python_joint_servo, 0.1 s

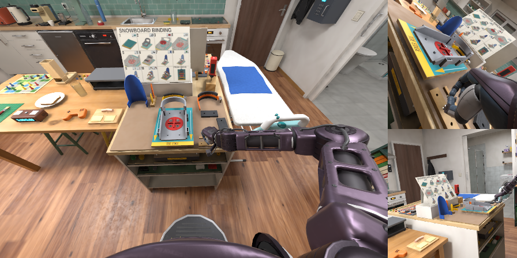R joints 76 43 -109 115 17 -46 75, 495 -58 43, 19 6 -98, 85 49 19, 0, tips 15 31 90, 16 44 92, 5 37 57, -8 35 51, -18 34 46. Torso joints 715. Base. Head 0 50. Camera 128 -2 572, 64 0 -77, 0 -100 0
arm.servo_j([1.333, 0.758, -1.894, 2.000, 0.297, -0.811, 1.311])
arm.gripper.move(0.000)
arm.move_thumb(0.015, 0.031, 0.090)
arm.move_index(0.016, 0.044, 0.092)
arm.move_middle(0.005, 0.037, 0.057)
arm.move_ring(-0.008, 0.035, 0.051)
arm.move_little(-0.018, 0.034, 0.046)
torso.move(0.715)
base.move(0.000, 0.000, 0.000)
head.move(0.004, 0.878)

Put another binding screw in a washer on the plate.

arm.servo_j([1.340, 0.771, -1.917, 2.014, 0.229, -0.798, 1.249])
arm.move_thumb(0.015, 0.034, 0.089)
arm.move_index(0.017, 0.041, 0.090)
arm.move_little(-0.017, 0.034, 0.046)
